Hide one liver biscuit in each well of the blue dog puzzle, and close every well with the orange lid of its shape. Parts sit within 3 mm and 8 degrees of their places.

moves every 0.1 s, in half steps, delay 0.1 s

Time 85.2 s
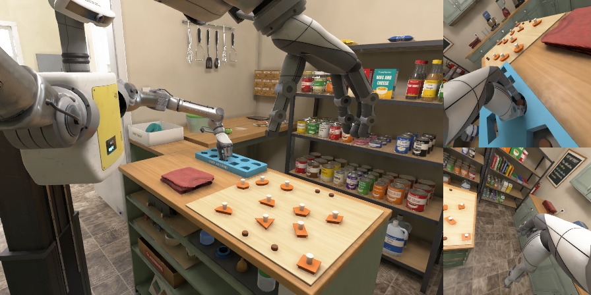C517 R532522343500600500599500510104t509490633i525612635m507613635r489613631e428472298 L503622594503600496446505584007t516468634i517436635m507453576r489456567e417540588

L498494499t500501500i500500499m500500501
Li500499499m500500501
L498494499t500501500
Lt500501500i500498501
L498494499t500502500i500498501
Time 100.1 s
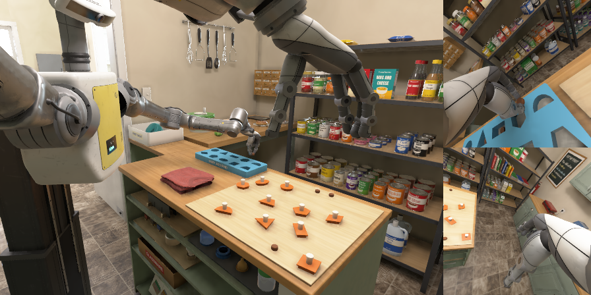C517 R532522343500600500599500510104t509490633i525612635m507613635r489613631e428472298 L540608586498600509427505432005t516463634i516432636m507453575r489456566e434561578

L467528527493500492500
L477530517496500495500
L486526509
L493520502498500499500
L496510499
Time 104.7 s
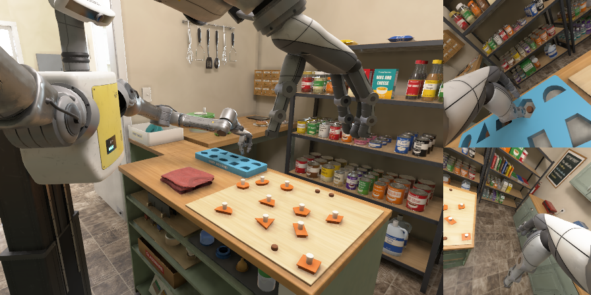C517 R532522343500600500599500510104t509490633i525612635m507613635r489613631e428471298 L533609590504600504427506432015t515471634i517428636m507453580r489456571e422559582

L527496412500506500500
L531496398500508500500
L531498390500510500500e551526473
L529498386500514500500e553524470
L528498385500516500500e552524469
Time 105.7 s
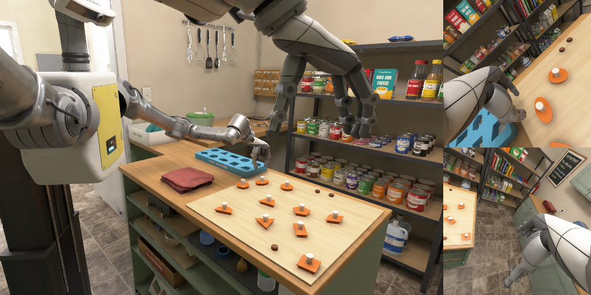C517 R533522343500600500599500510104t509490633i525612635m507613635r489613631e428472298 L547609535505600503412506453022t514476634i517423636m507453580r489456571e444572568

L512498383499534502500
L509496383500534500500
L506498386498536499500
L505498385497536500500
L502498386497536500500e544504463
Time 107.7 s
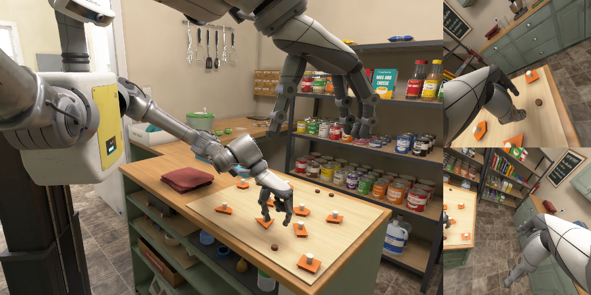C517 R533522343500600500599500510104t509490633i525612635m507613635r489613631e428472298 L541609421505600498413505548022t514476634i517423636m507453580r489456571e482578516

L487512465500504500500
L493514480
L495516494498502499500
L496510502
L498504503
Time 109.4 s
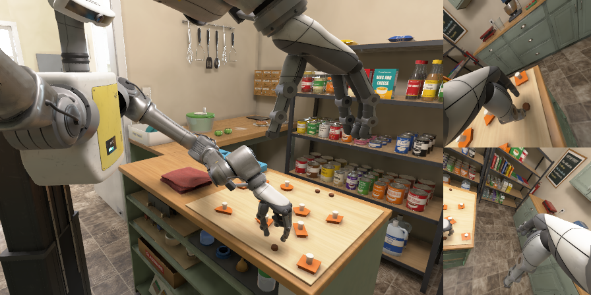C517 R533522343500600500599500510104t509490633i525612635m507613635r489613631e428472298 L539618415504600497414505551018t515473634i517426636m507453580r489456571e480583510

L499528502t501496500i500507499
L499514502t500496500i500506500
Lt500496500i500504500
Lt501496500i501505500
Lt500497499i500504499m500500499
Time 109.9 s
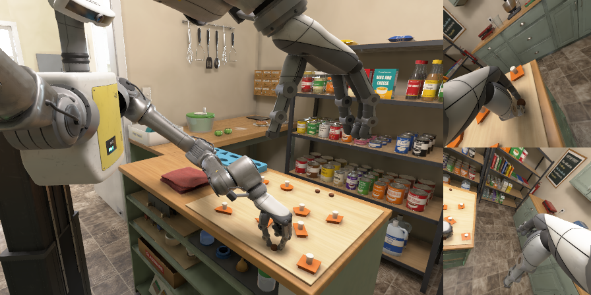C517 R532522343500600500599500510104t509490633i525612635m507613635r489613631e428472298 L539625415504600497414505551007t516467635i517435636m507453580r489456571e478585509

Lt500497499m500500497r500500498
Lr500500497
Lm500500497r500500497
L496496502m500500497r500500497
L496478502e512484501
L498456506
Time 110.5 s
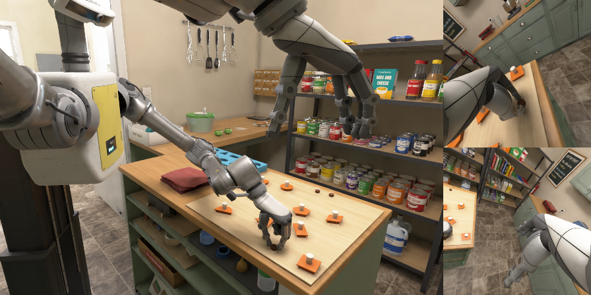C517 R533522343500600500599500510104t509490633i525612635m507613635r489613631e428472298 L539624415504600497414505551007t516467634i517436636m507452576r489456567e478585509

L502434524
L505426546500498500500
L510434576
L510454599500496500500
L509476613502496501500
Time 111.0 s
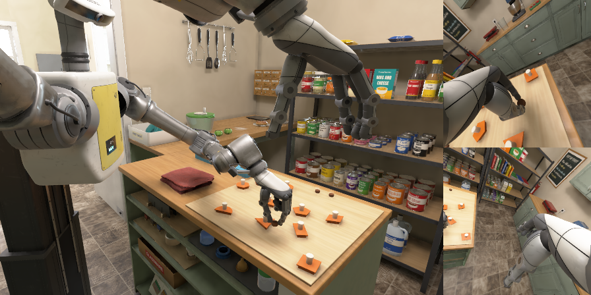C517 R533522343500600500599500510104t509490633i525612635m507613635r489613631e428472298 L541609426505600497413505550007t516467634i517436636m507452575r489456566e481579518

L508490617502496501500e472480589
L507498619500494500500e465480589
L504500619500492500500
L500498618500492500500
L497498619502492501500
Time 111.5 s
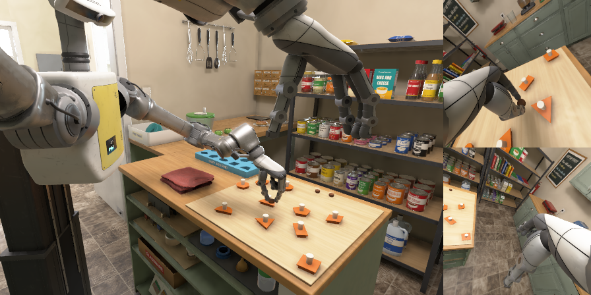C517 R533522343500600500599500510104t509490633i525612635m507613635r489613631e428472298 L544607456505600497411505545007t516467634i517436636m507452575r489456566e472574541

L494498619502490501500
L493498618500488500500
L490500618500486500500
L487500619500486500500
L483498618500486500500e441468561
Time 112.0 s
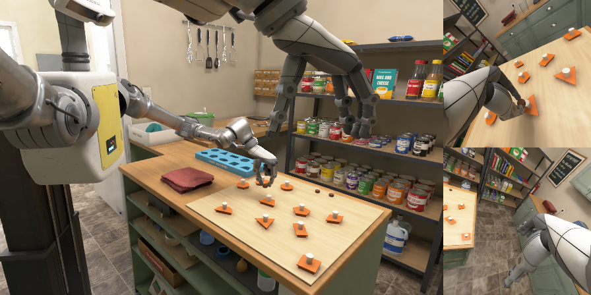C517 R533522343500600500599500510104t509490633i525612635m507613635r489613631e428472297 L543607487505600498407505535007t516467634i517436636m507452575r489456566e458570560

L481498617500486500500
L480498615502484501500
L477500616502484501500
L472500615500486500500
L471500614500486500500
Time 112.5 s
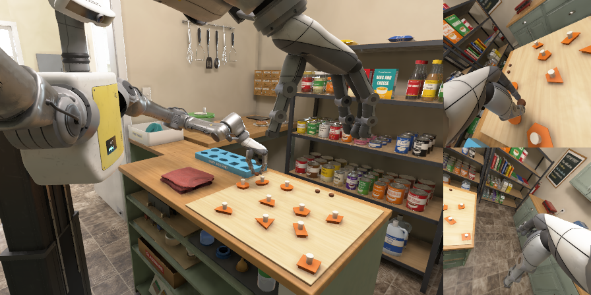C517 R533522343500600500599500510104t509490633i525612635m507613635r489613631e428472298 L538607518505600499403505523007t516467634i517436636m507452575r489456566e441562575

L469498612500486500500
L466498613500486500500
L462498612502488501500e436444531
L460500608502490501500
L460498605501490498500
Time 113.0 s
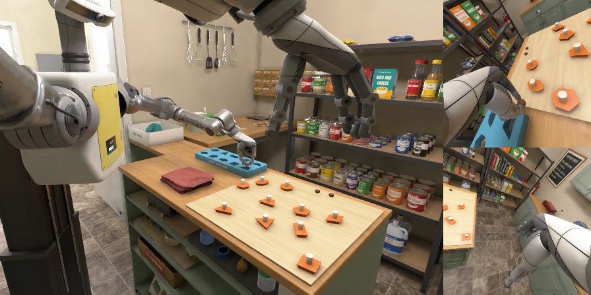C517 R532522343500600500599500510104t509490633i525612635m507613635r489613631e428472298 L530607547505600499401505512007t516467634i517436636m507452575r489456566e423550585

L460500598500492500500
L462502589502492501500
L465504579502494501500
L469514564500496500500
L473520555500496500500
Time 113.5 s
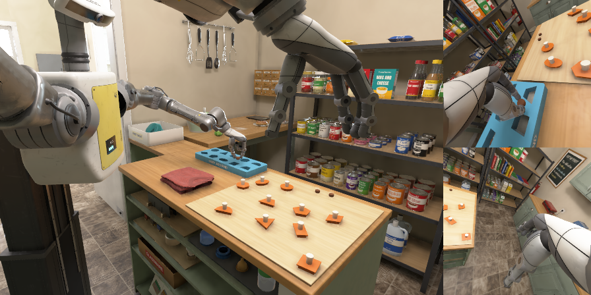C517 R532522343500600500599500510104t509490633i525612635m507613635r489613631e428472298 L521608571505600500400505505007t516467634i517436636m507452575r489456566e410537589

L478528539
L486530525
L491528511501498498500
L495520504
L498510499
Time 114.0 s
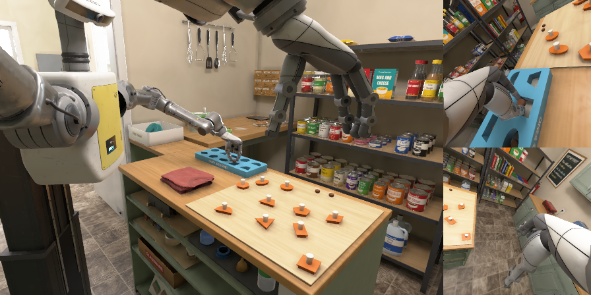C517 R533522343500600500599500510104t509490633i525612635m507613635r489613631e428472298 L517615579505600500400505503007t516467634i517436636m507452575r489456566e407537590

hold
L498498499
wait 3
L497498498
L498498496
hold
hold
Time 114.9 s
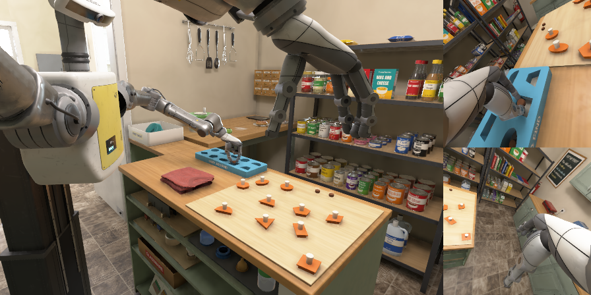C517 R532522343500600500599500510104t509490633i525612635m507613635r489613631e428472298 L517616579505600500400505503007t516467634i517436636m507452575r489456566e406539589

hold
L497508500499500502500
L498520503
L499522502
L499518502
hold
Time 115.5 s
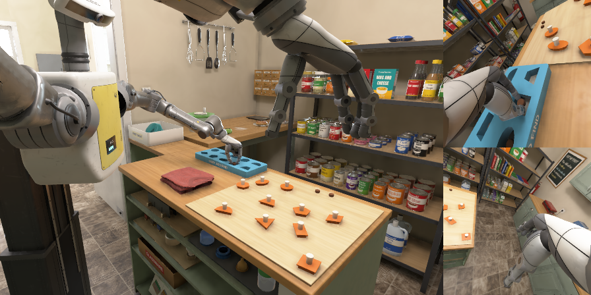C517 R532522343500600500599500510104t509490633i525612635m507613635r489613631e428472298 L517620579505600499400505503007t516467634i517436636m507452575r489456566e407541589

L497502498
L497498498
hold
Lt500498499i500502499
Lt500499500i500501500
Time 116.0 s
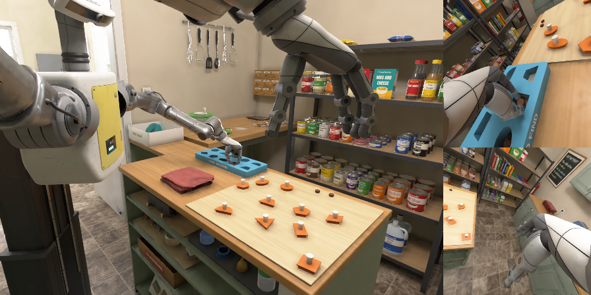C517 R532522343500600500599500510104t509490633i525612635m507613635r489613631e428472298 L517621579505600500400505503007t516467634i517436636m507452575r489456566e407542589

L498496499t500501500i500499500
L498494499
Lt500501500i500499500
L497494500t500501500i500498500
Lt499503500i499497500
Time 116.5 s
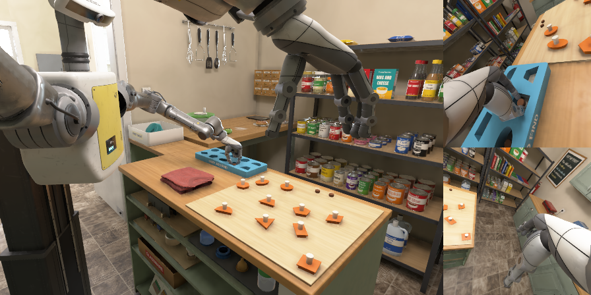C517 R532522343500600500599500510104t509490633i525612635m507613635r489613631e428472298 L517621579505600500400505503008t516468634i517435636m507452575r489456566e407542589

L498494499t499504500
L498490499t499505500
L497476500t499505500
L497464500t499505500i500499500
L497454498t500501500i500498500m500500501r500500501
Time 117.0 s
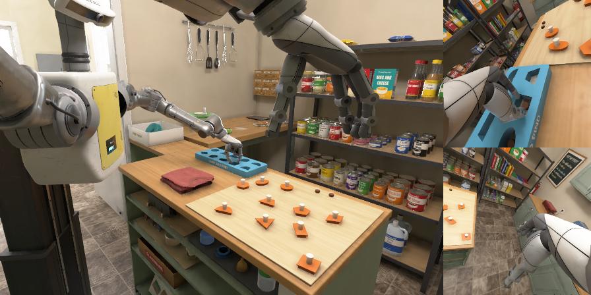C517 R533522343500600500599500510104t509490633i525612635m507613635r489613631e428472298 L517618579505600500400505503014t515472634i516432636m507452575r489456566e407540589

L497452498t501497500m500500502r500500503
L498462499t501496500m500501503r500500504
L500476497m500501503
L500486500t500498500m500500502r500500502
L498494499m500500502
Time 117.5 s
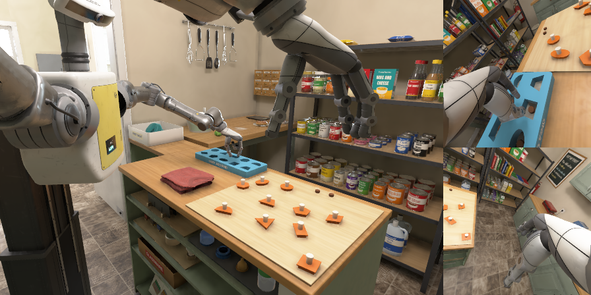C517 R532522343500600500599500510104t509490633i525612635m507613635r489613631e428471298 L517609579505600500400505503011t515469634i517430636m507453579r489456570e406532590

hold
hold
B501499499
B507493494
B518483484
B529473475
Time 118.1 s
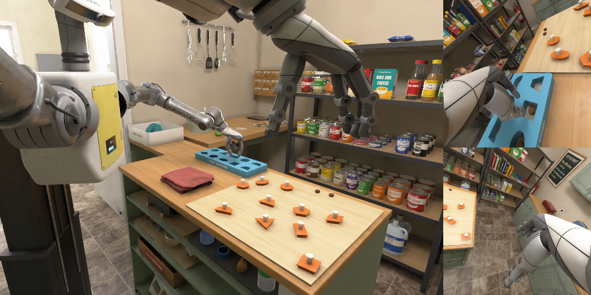C517 R532522342500600500600500510104t509490633i525612635m507613635r489613631e429471297 L519609578505600499400505503011t515469634i516430636m507453580r489456571e408532589

B535466469
B535466469
B529471474
B518482484
hold
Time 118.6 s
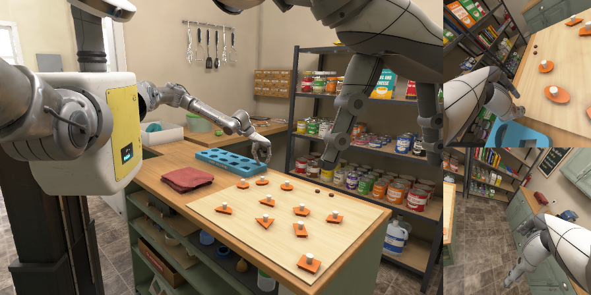C517 R543524312499600501600501500104t509490633i525612635m507613635r489613631e432472279 L552609548504600500401504513011t515468634i516430636m507453580r489456571e441532572

hold
hold
hold
hold
hold
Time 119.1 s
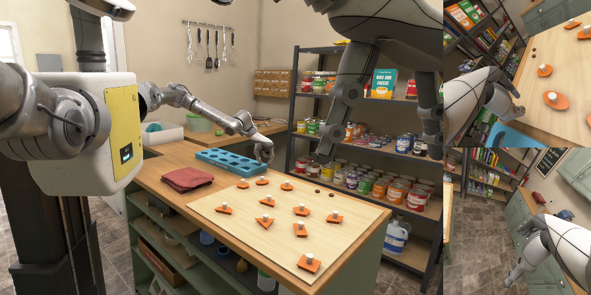C517 R540521312500600500600500499104t509490633i525612635m507613635r489613631e432471278 L552609547505600499401505514011t515468634i516430636m507453580r489456571e444532570

hold
hold
hold
hold
L518500493500502500500t500501500i500499499
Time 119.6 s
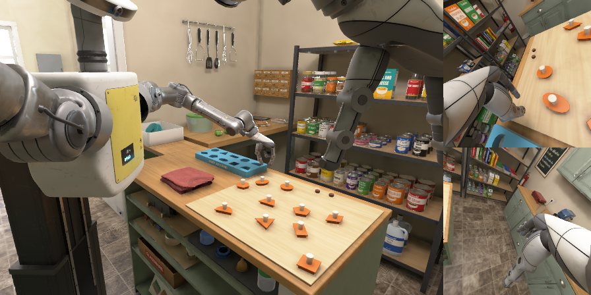C517 R541522311500600500600500499104t509490633i525612635m507613635r489613631e432472277 L553608546505600499401505514011t515468634i516430636m507453580r489456571e444532570

L538498484t499505500i500496500
L559496472500506500500t499508500i500492500
L572496465500508500500
L584496456501512498500
L589498447501514498500
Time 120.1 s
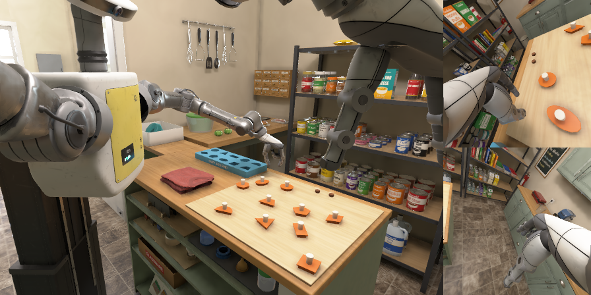C517 R541522311500600500600500499104t509490633i525612635m507613635r489613631e432471277 L564609542504600498402504518021t514475634i517424636m507453580r489456571e454539568

L588496441501518498500
L586496437501520498500
L577496436501522498500
L567496438501520498500
L558496441501518498500
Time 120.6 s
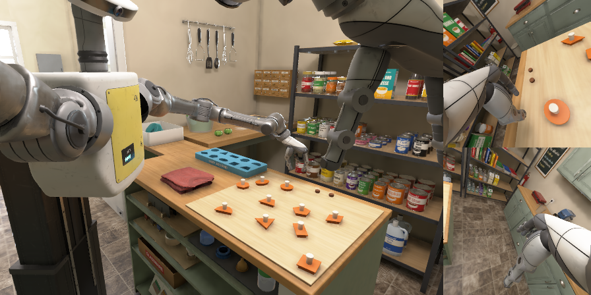C517 R541522311500600500600500499104t509490633i525612635m507613635r489613631e432472277 L587609526504600498406504534023t514476634i517422636m507453580r489456571e476548557

L550498445501516498500
L541502450500514497500
L533506457500510497500
L524512465500506500500
L518514473500504500500
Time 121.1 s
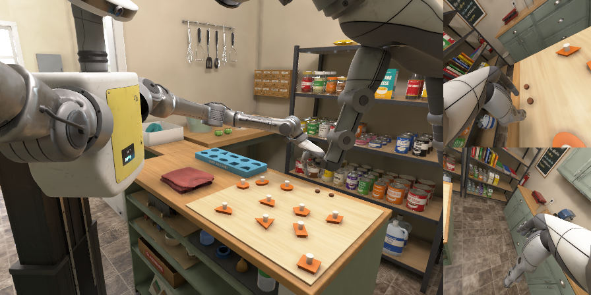C517 R541522310500600500600500499104t509490633i525612635m507613635r489613631e432472277 L600610512504600497412505547023t514476634i517422636m507453580r489456571e491552546

L508516486
L501514496
L497508500
hold
hold
